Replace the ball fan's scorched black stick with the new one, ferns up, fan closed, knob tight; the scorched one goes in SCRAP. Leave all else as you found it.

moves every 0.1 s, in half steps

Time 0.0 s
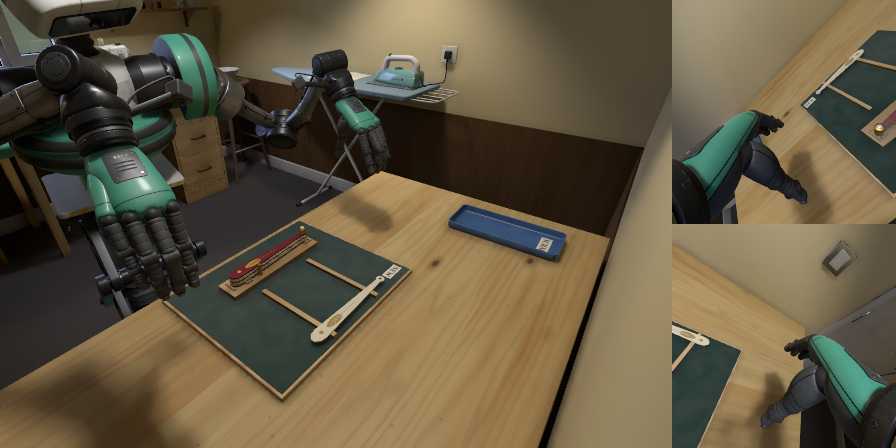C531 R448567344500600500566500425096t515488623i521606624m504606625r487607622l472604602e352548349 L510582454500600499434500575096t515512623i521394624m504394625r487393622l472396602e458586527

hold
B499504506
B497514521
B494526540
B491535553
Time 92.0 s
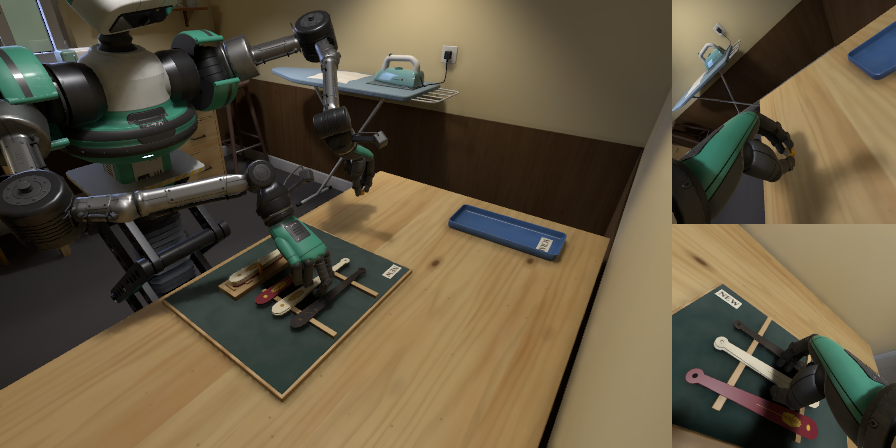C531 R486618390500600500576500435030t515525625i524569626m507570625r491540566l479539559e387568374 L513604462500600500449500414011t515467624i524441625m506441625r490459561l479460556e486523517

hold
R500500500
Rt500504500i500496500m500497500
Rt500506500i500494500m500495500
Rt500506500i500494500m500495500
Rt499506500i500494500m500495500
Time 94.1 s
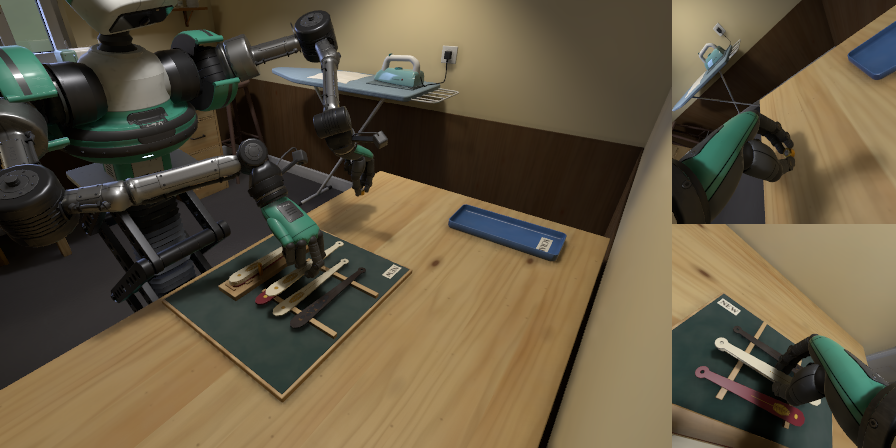C531 R482608393500600500577500436017t515531625i524562626m507564626r490541562l478539556e386565371 L514604462500600500449500414011t515467624i524441625m506441625r490459561l479460556e486523517

R426500556500496500500
R428502554500496500500
R440502544
R456502535501498501500
R476502519
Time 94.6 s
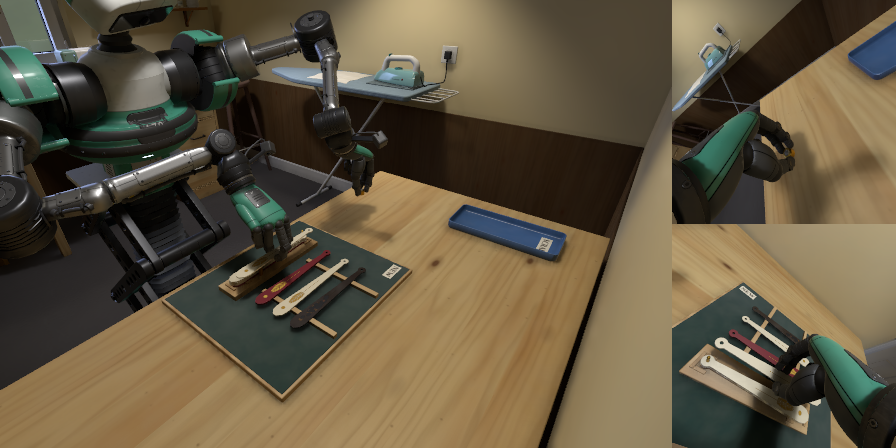C531 R466608405501600500578499438017t515531625i524562626m507564626r490541562l478539556e379568368 L513604462500600500449500414011t515467624i524441625m506441625r490459561l479460556e486523517

hold
hold
hold
R500498500
hold
hold
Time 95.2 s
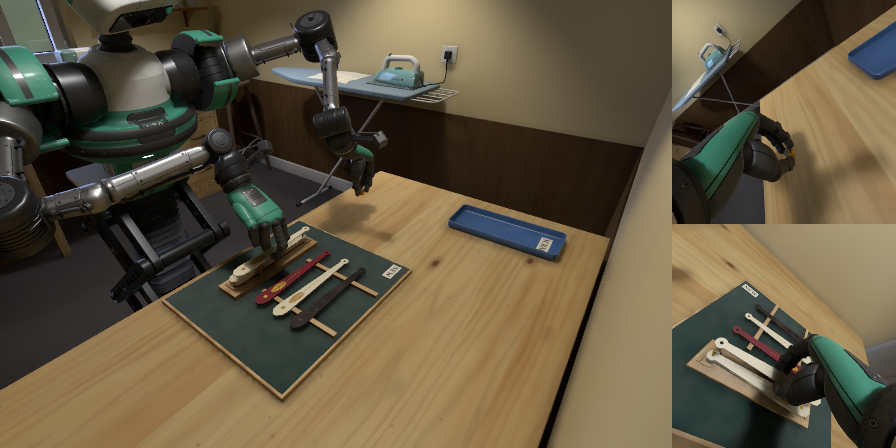C531 R465608406500600500578500438017t515531625i524562626m507564626r490541562l478539556e378568368 L513604462500600500449500414011t515467624i524441625m506441625r490459561l479460556e486523517

R499498501
Rt502505499
hold
hold
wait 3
R494500503499500501500
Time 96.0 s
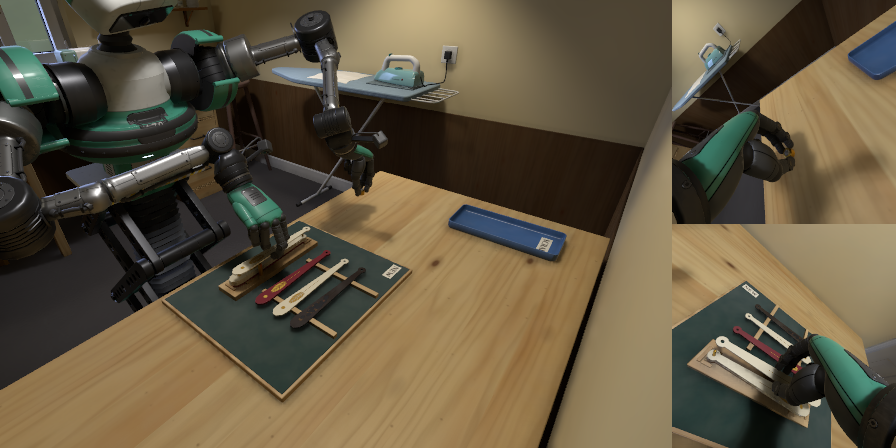C531 R465608406500600500578500438017t516531625i524562626m507563626r490541562l478539556e378568368 L513604462500600500449500414011t515467624i524441625m506441625r490459561l479460556e486523517

R488500508499502501500
R484498512
R485500513499502501500
R490502509499502501500
R494506505
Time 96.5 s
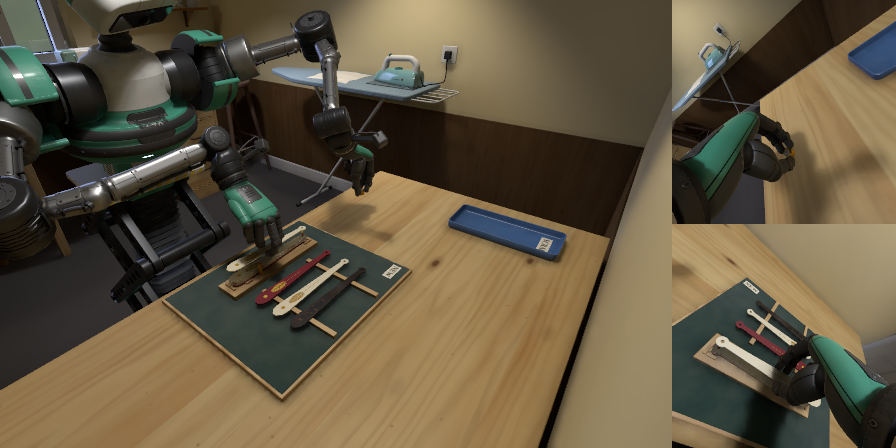C531 R462608408499600499578500437017t516531625i524562626m507563626r490541562l478539556e379569368 L513604462500600500449500414011t515467624i524441625m506441625r490459561l479460556e486523517

R499506501t500505499
R500508500
hold
R500504500
R500502500
